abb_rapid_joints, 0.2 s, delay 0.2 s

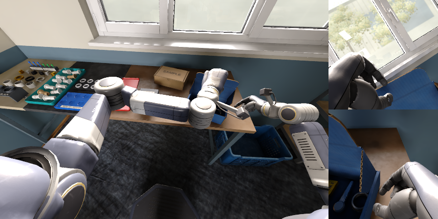R joints 71 57 -72 96 61 -59 44, 564 -286 113, 19 53 -82, 94 -33 0, 7, tips 15 31 124, 15 63 125, 7 43 74, -10 40 66, -22 39 59. L joints 2 82 -88 99 -3 -78 91, 540 -144 269, 70 -29 -66, -65 14 -75, 7, tips 15 -31 124, 15 -63 125, 7 -43 75, -10 -41 65, -21 -40 59. Torso joints 501. Base. Head 10 50. Camera 109 11 578, 63 11 -77, 17 -99 0
T_ROB_R: MoveAbsJ [71.5,57.1,-72.2,95.6,60.7,-59.0,43.9], vmax, fine, tool0;
T_ROB_R: g_MoveTo 7.2;
T_ROB_R: Set_thumb [14.9,30.8,124.4];
T_ROB_R: Set_index [15.5,62.8,125.2];
T_ROB_R: Set_middle [6.7,43.2,74.0];
T_ROB_R: Set_ring [-9.7,40.3,65.7];
T_ROB_R: Set_little [-21.6,39.3,59.0];
T_ROB_L: MoveAbsJ [2.5,82.0,-87.9,99.1,-2.8,-78.1,90.7], vmax, fine, tool0;
T_ROB_L: g_MoveTo 6.6;
T_ROB_L: Set_thumb [14.7,-31.3,124.1];
T_ROB_L: Set_index [15.3,-62.7,125.5];
T_ROB_L: Set_middle [6.6,-43.2,74.6];
T_ROB_L: Set_ring [-10.1,-40.6,65.5];
T_ROB_L: Set_little [-21.3,-39.5,59.0];
Set_torso [501.2];
Set_base [0.0,0.0,0.0];
Set_head [9.9,50.1];

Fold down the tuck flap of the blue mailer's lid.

T_ROB_R: MoveAbsJ [70.6,58.0,-71.8,94.3,62.1,-59.4,42.5], vmax, fine, tool0;
T_ROB_R: g_MoveTo 7.3;
T_ROB_R: Set_thumb [15.2,30.3,124.1];
T_ROB_R: Set_index [15.2,63.0,124.9];
T_ROB_R: Set_middle [6.7,43.3,74.2];
T_ROB_R: Set_ring [-9.8,40.3,65.4];
T_ROB_R: Set_little [-21.4,39.3,58.4];
T_ROB_L: MoveAbsJ [0.9,82.8,-87.9,97.6,-3.0,-77.7,89.5], vmax, fine, tool0;
T_ROB_L: g_MoveTo 7.1;
T_ROB_L: Set_thumb [14.6,-31.2,124.1];
T_ROB_L: Set_index [15.2,-62.5,124.7];
T_ROB_L: Set_middle [6.5,-43.2,74.8];
T_ROB_L: Set_ring [-10.2,-40.6,65.6];
T_ROB_L: Set_little [-21.0,-39.6,58.8];
Set_base [-0.2,0.1,0.0];
Set_head [9.8,50.1];
